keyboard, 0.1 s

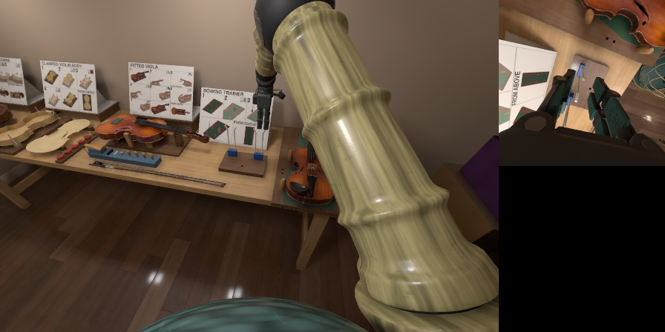R 64 486 809, 0 100 -1, -15 -1 -99, 34. Base. Head -5 43. Camera 706, 0 68 73, 100 0 0

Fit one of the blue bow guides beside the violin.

> a4 r1 w1 e1
